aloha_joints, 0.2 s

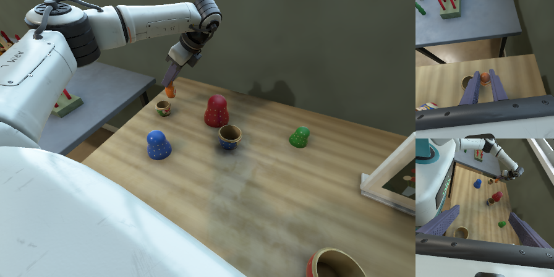R joints 91 63 -20 124 -47 91 -13, 270 -146 410, 25 74 -62, 94 -4 34, 128. L joints 96 43 -99 68 -114 106 121, 547 476 105, -9 57 -82, 99 17 0, 25. Torso joints 390. Base. Head 33 48. Camera 136 43 448, 56 36 -75, 55 -84 0
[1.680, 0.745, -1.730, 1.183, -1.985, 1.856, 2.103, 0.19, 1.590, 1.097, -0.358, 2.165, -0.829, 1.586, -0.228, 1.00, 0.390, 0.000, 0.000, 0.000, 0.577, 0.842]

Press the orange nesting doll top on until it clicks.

[1.720, 0.845, -1.727, 1.377, -2.000, 1.851, 2.040, 0.09, 1.591, 1.097, -0.358, 2.166, -0.829, 1.586, -0.227, 1.00, 0.390, 0.000, 0.000, 0.000, 0.575, 0.842]
